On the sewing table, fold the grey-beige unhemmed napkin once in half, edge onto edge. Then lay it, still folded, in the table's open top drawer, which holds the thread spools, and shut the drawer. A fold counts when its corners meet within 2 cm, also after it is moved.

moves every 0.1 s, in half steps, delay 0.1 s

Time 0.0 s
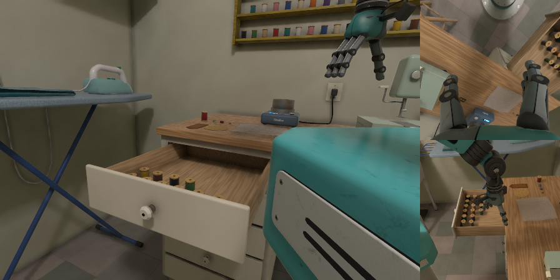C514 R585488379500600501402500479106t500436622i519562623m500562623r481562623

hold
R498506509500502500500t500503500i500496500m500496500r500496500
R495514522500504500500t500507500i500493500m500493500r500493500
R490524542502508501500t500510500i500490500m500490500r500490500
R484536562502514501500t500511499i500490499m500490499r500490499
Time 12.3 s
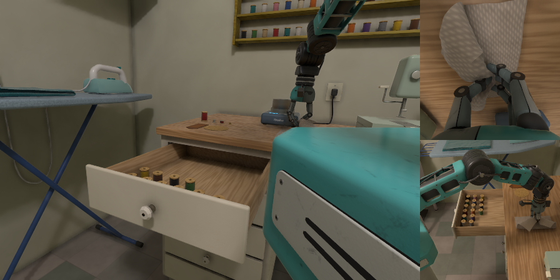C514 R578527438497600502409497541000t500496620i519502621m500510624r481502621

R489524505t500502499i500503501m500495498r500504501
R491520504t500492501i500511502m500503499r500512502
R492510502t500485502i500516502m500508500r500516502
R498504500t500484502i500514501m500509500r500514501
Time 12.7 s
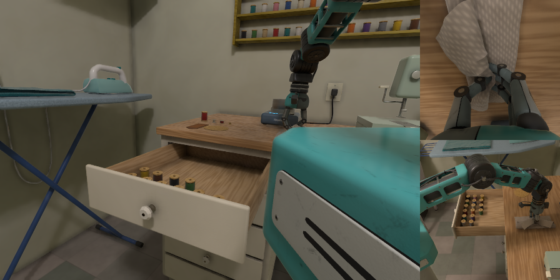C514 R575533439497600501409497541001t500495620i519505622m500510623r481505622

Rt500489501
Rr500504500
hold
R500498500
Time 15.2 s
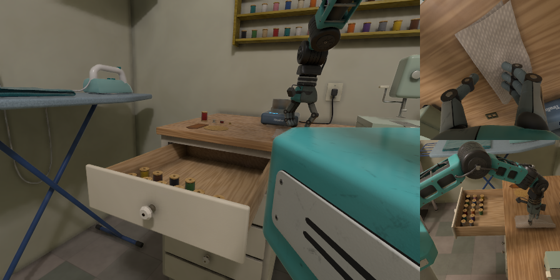C514 R577527431498600503440496580039t500473622i519526623m500526623r481526623

R476508487500566500500
R476508487500566500500
R476508487500566500500
R478508487500564500500
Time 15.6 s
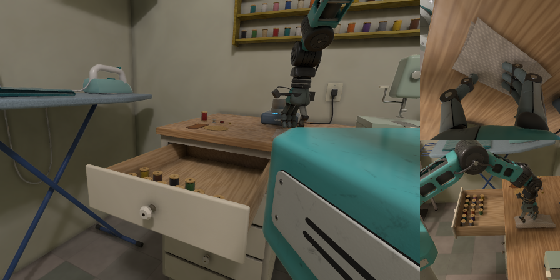C514 R572529429499600504486496599040t500472622i519526623m500527623r481526623

R479506489500558498500
R483504490500552498500
R487504491500538500500
R491504496500524500500
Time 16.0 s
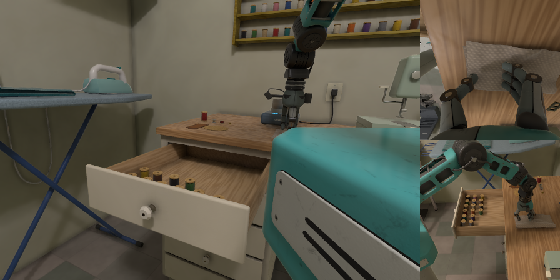C514 R567530426502600503530496595040t500472622i519526623m500527623r481526623

R496502499500512500500
hold
hold
R500500500
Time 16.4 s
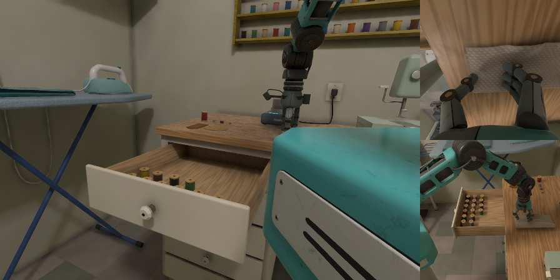C514 R566531426502600503541496591040t500472622i519526623m500527623r481526623

R500502500
R500512502
R500522502
R499524502
R499522502
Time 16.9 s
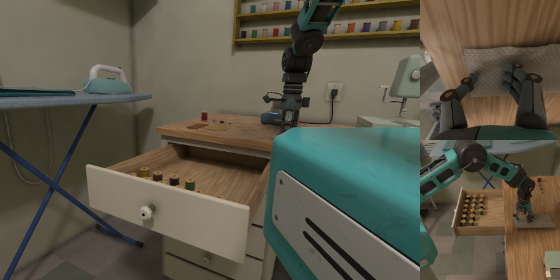C514 R566534426502600503541496591040t500472622i519526623m500527623r481526623

R500514502
Rt500502500i500499500m500499500r500499500
hold
Rt500506500i500497500m500497500r500497500
Rt500509499i500496500m500496500r500496500
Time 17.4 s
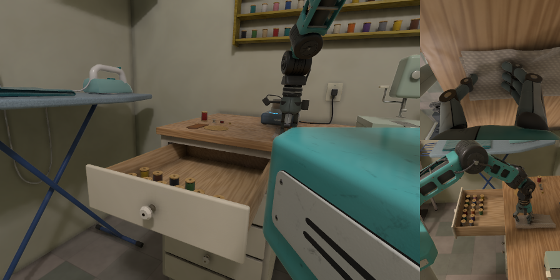C514 R566535426502600503541497591040t500472621i519526623m500526623r481526623

Rt500510498i500496499m500496499
Rt500509498i500496499m500496499r500496499
Rt500507499i500496499m500496499r500496499
Rt500505500i500496500m500496500r500496500
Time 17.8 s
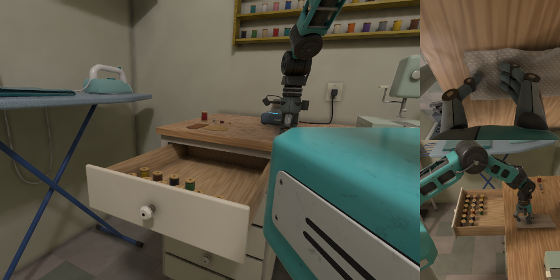C514 R566536426502600503541497591028t500479620i519522622m500522622r481522623

Rt500504500r500496500
R500504498t500504500i500496500m500497500
Rm500496500r500496500
Rt500503500i500496500
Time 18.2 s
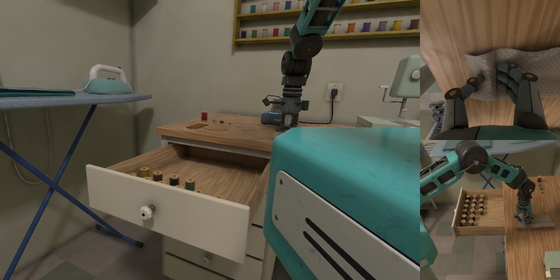C514 R566536426502600503541496591020t500485619i519518622m500519622r481518622

Rt500503500m500497500r500497500
Rt500503500i500497500m500497500r500497500
Rt500503500i500497500m500497500r500497500
Rt500503500i500497500m500497500r500497500
Rt500503500i500497500m500497500r500497500
Ri500497500m500497500r500497500
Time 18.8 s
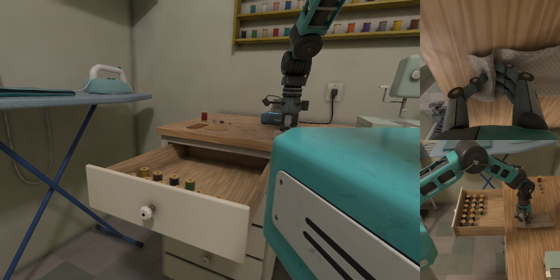C514 R566536426502600504541496591009t500490619i519513622m500513622r481513622

Rt500503500r500497500
Ri500498500m500497500
Rt500503500i500498500r500497500
Ri500497500m500498500
Rt500502500m500498500r500497500
Rt500502500i500497500m500497500
Rt500503499r500498500
Ri500498500r500498500
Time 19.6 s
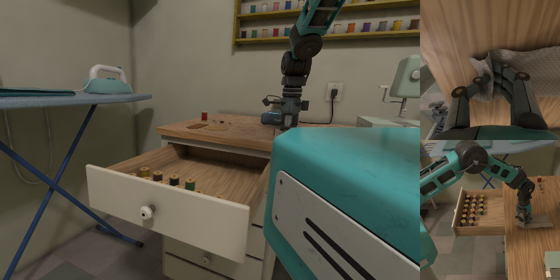C514 R566536426502600504541496591000t500494619i519507622m500509622r481508622

Rt500503499i500498500m500497500
Rr500498500
Rt500503499
Rm500496499
Rt500504499i500499500
R500502498r500499499
R500488502
R504470507i500498500m500495499r500498500
R507450513t500504498r500499500
